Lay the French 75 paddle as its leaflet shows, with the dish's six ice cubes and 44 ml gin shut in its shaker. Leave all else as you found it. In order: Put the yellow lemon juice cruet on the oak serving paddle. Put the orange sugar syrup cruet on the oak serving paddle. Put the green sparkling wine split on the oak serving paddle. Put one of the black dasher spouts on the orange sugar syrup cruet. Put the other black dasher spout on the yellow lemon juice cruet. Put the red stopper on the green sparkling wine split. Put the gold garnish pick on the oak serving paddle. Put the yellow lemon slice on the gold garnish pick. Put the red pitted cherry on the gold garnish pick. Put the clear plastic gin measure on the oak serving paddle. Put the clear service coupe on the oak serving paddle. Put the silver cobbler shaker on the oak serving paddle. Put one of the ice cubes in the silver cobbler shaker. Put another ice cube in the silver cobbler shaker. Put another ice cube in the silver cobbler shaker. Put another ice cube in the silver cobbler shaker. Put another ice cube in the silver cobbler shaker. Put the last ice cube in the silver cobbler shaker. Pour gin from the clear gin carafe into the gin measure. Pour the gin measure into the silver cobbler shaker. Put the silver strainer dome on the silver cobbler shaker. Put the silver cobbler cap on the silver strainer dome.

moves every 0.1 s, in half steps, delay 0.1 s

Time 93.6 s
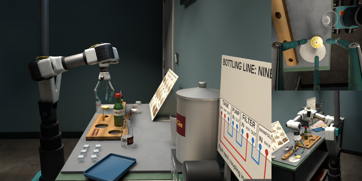C512 R446607679500600500417500556066t500460700i534519699m466519699e457521592

hold
hold
hold
R498514502t500501500i499500500
R498532502t500506499i493497499m507496499
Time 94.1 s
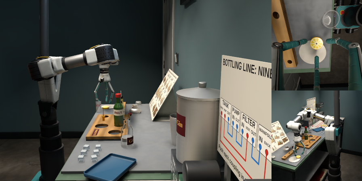C512 R446608679500600500417500556066t500460700i534519699m466519699e457521592

R498544502t500503500i498499500m502499500
R500542502t500504500i496498500m504498500
R500528502t500510498i489493498m511493498
R498514502t500501500i500500501m500500501
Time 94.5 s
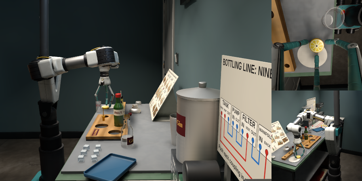C512 R446615679500600500417500556056t500465699i530517699m471517699e458525593

hold
Rt500501500i498499500m502499500
Rt500511498i486492497m513493497
Rt500518496i478487494m522488494
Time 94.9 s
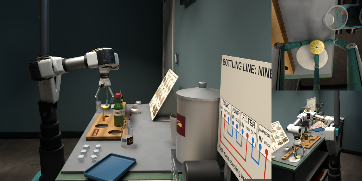C512 R446616679500600500417500556048t500469699i526515699m474515699e458526593

Rt500517496i479488493m522487493
hold
hold
R498468502m520488493
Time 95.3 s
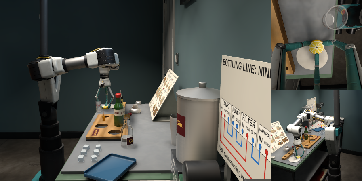C512 R446617679500600500417500556041t500472698i523514698m477513699e458526593

R498436502
R500404500e486444488
R498394492
R502396470
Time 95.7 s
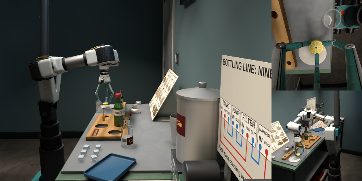C512 R446605678500600500417500556041t500472698i522513698m477514699e456517591

R502414440
R507438408
R507460388
R507476378m519486493
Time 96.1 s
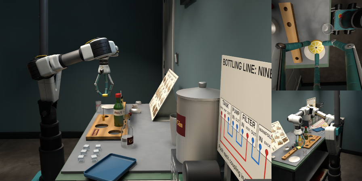C512 R447591667500600501417500556041t500472698i522513698m477514699e451512575

R509482376
R509484376
R509484376
R507484376
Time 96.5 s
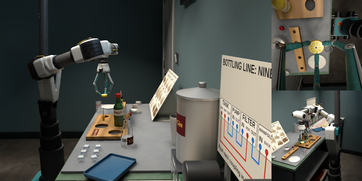C512 R449588644500600501417500556041t500472698i522513698m477513699e441514552

R509482376
R509482376
R509482376
R507484376
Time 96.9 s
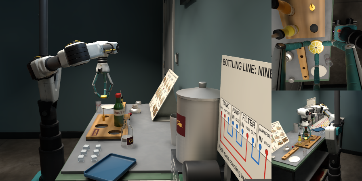C512 R451585621500600501417499556041t500472698i522513698m477513699e427519533

R507486380
R507498394i482490495
R507516416
R504536450
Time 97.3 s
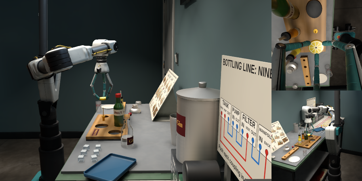C512 R452584600500600501417499556041t500472698i522513698m477513699e412524521

R500546478
R498536496
hold
hold
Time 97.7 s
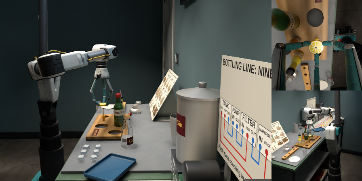C512 R453591595500600500417500555041t500472698i522513698m477513699e409528519

hold
hold
R498502504
R498506504
R498508504
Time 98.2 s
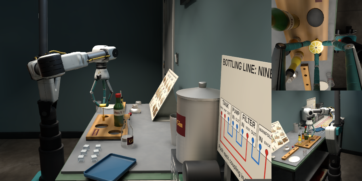C512 R453592595500600500417500556041t500472698i522513698m477513699e410528519

R498508502
R496508502
R496510502m519485493
R498510502
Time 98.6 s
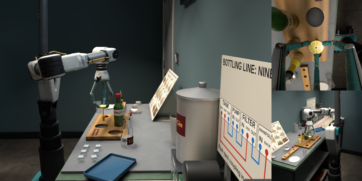C512 R452593595500600500417500556041t500472698i522513698m477513699e410528519

R500496502
hold
hold
Ri484489495m520487493
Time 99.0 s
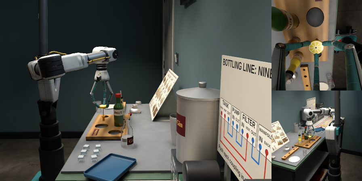C512 R453593595500600500417500556041t500472698i522513698m476512699e410529519

hold
hold
R498492502e498510496
R496486502e498510498
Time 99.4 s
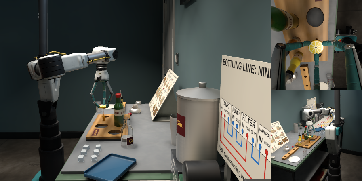C512 R453593595500600500417500556041t500472698i522513698m477513699e410529519

R496486502
hold
hold
R498498502
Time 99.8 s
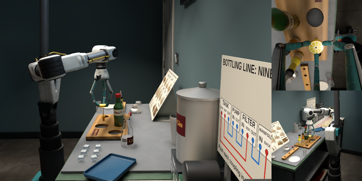C512 R452591595500600500417500556041t500472698i522513698m477513699e410529519

hold
hold
hold
R500500504
R500504504m519485493
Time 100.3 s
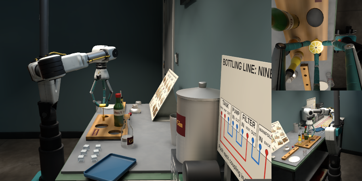C512 R452591595500600500417500556041t500472698i522513698m477513699e410529519

R500508506
R498510504
R498512504
R496512502
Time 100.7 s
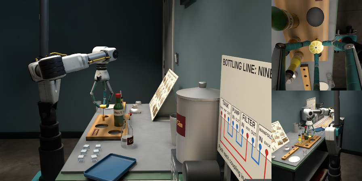C512 R453593596500600500417500556041t500472698i522513698m477513699e410530519

R498496502
R498496502
hold
hold
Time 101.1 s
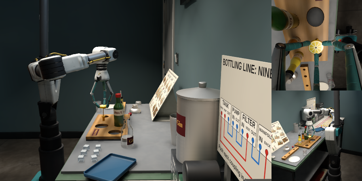C512 R453593596500600500417500556041t500472698i522512698m477512699e410530519

hold
hold
R498490502
R496484502
hold
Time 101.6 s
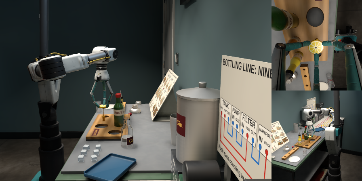C512 R452592596500600500417500556041t500472698i522513698m477512699e410530519

hold
R498496502
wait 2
R498500500
R500502498
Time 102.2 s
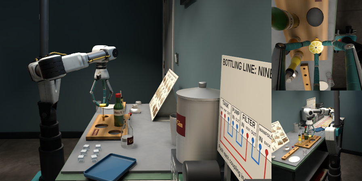C512 R452591596500600500417500556041t500472698i522513698m477512699e410530519

R498506498
R498508498
R498508500
R498508502i485490495m520486492
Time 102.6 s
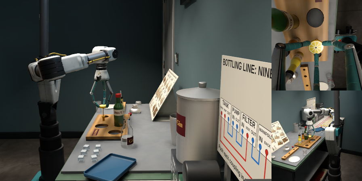C512 R452593595500600500417500556041t500472698i522513698m477512699e409530518

R498508502
R498498502
hold
hold
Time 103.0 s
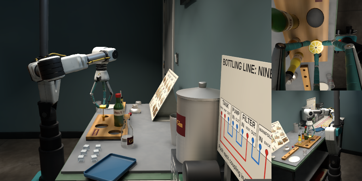C512 R453593595500600500417500556040t500471698i522512698m477513698e409531518

hold
Rt499516495
hold
hold
R498492504
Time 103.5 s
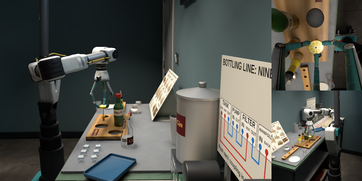C512 R453593595500600500417500556041t500471698i522512698m477513698e409531518

R496484504
R498484504
hold
R498496502
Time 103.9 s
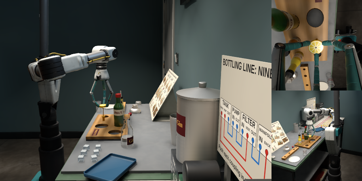C512 R452591595500600500417500556041t500471698i522512698m477513698e410530519

hold
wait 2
R496502502
R494504504
R494508504
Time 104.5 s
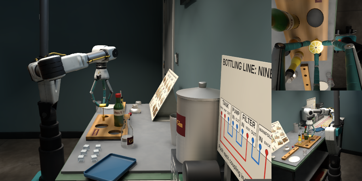C512 R452592595500600500417500556041t500471698i522512698m477513698e410530518

R496508504
R496510502
R498510502
R498508502
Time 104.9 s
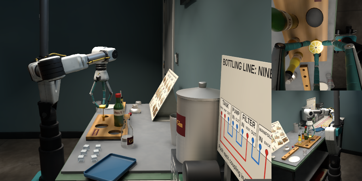C512 R452594595500600500417500556041t500471698i522512698m477513698e409531518

R498508502
R498508502i485491496m520485493
R498508502
hold
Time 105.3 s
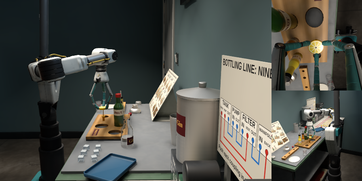C512 R452596595500600500417500556041t500472698i523512699m477513698e409532518

hold
hold
R498510504
R498522504
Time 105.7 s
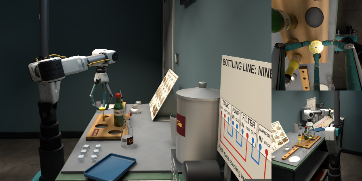C512 R452597595500600500417500556041t500472698i523512699m477513698e409532518

R498532504
R498532504
R496532502
R496530504500498500500t499512498i488493497m515488495
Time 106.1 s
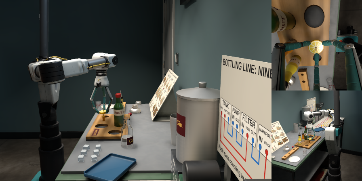C512 R452603595500600500417500556041t500472698i523512699m477513698e410534518

R496520504t500504499i496498499m505496499
Rt500499500i501500500m499500500
R498500502t500499500i501501500m499501500
Rt500499500i502501500m499501500
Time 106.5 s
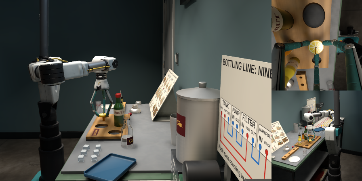C512 R452606595500600500416500555045t500469698i524513699m475514699e410535518

Rt500498500i502501500m499500500
Rt500495500i505503500m495503500
Rt500494501i506504500m493503500
Rm495503500
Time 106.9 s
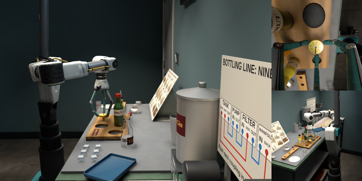C512 R452606595500600500416500555056t500464698i529516699m470517699e410535518

Rt500499501
R498494502
R498478502
R498456502
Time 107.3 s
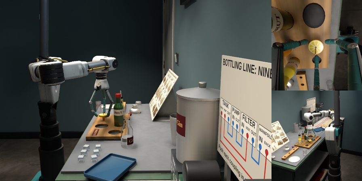C512 R452605595500600500416500555059t500463699i531518699m469518699e410535518

R498438502
R498430504
R498434504e496476500
R498448502e498478502
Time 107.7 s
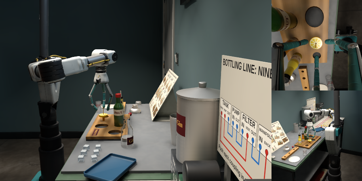C512 R451594595500600500416500555060t500463699i531518699m469518699e410531518

R500466502
R498484502
hold
hold
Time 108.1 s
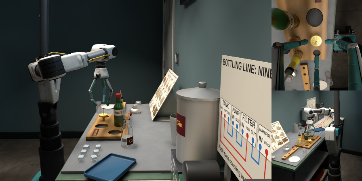C512 R452590595500600500416500555060t500463699i531518699m469518699e410529519

R498466502
R498432502
R500400504
R504392510t500503500i498499500m502499500
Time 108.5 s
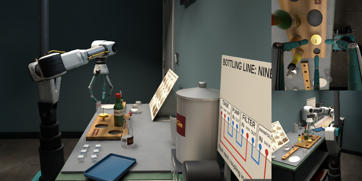C512 R452580595500600501416500555060t500463699i531518699m469518699e410526520

R522400530t500505500i496498500m504498500e532454530
R544420552t500505500
R566454576t500504500i497498500m503498500
R579486590t500504499i495497499m505497499
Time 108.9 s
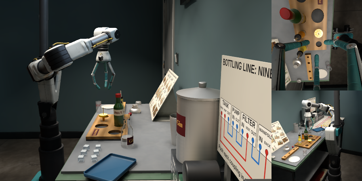C512 R458566603500600500416499555050t500469699i527516699m472516699e420518528

R585512597t500501500i499500500m501500500
R585526595t500504499i496498499m504498499
R579546590t500499501i501501501m499501501
R573562584e560516566
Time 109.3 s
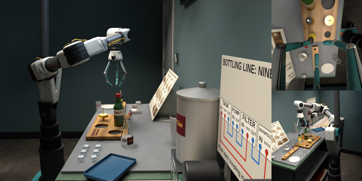C512 R474570619499600500416499555043t500472699i524514699m476514698e435517543

R566580574i502501501e552524558
R560590566
R548596554
R536596542
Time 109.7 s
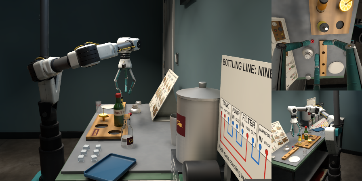C512 R485585631499600500416499555047t500470700i526515699m474515699e444521554

R522588528
R514580518
R504574510
R500564506
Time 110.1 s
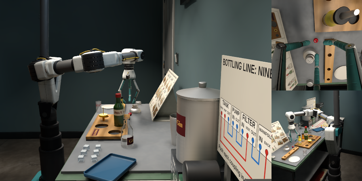C512 R489601635499600500416499555047t500470700i526515699m474515699e448529557

R498542502500500498500
hold
R498502502
hold
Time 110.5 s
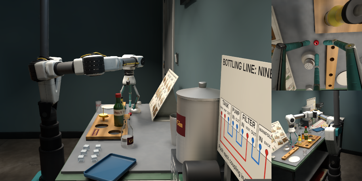C512 R489606635500600500416500555047t500470700i526515699m474515699e448532557

hold
R498512502t500506500i496497500m504498500
R500526502
R500538502t500506500i496498500m504498500
R500540502t500503500i496498500m504498500
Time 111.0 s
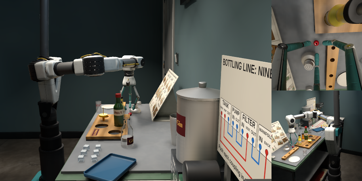C512 R489610635500600500416500555038t500476700i522512699m478513699e448534557

R500538502t500503499i497499499m502498499
R498536502t500508497i491495497m509495497
R500524502t500501500i499500500m500499500
Rt500504499i495497499m505497499
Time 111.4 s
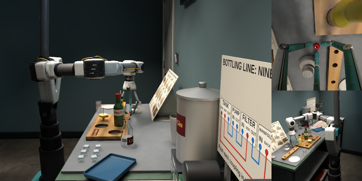C512 R490617635500600500416500555023t500482698i515509698m484509697e449537557

Rt500496502i504502502m497502502
Rt500501501i500500501m500500501
Rt500503501i498499501m501499501
Rt500505500m503498500
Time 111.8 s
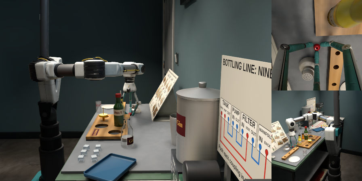C512 R490617635500600500416500555026t500481700i517510699m483510699e449537557

Rt500504500i496498500m504498500
Ri501500500m503498500
Rt500503499i497498499
Rt500509497i489493496m509495497
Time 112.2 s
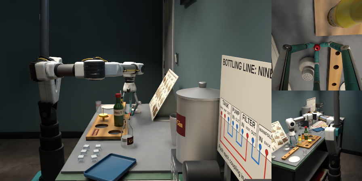C512 R490617635500600500416500555019t500485700i514509699m486508699e449537557

Rt500512496i484491494m513492495
Rt500511496m513492494
hold
Ri487491495m513493495
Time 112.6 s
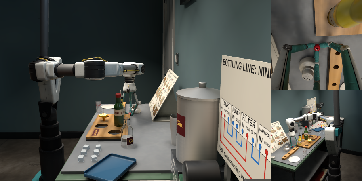C512 R490617635500600500416500555015t500487699i512508699m487507699e449537557

hold
hold
R496470502
R492444504
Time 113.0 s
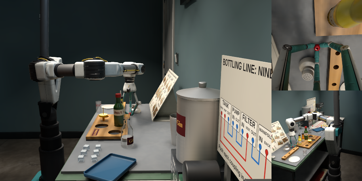C512 R490617635500600500416500555015t500487699i512508699m487508699e448537557

R474426506e492462492
R452430510e490462490
R420448518e488470486
R394464521e486482480
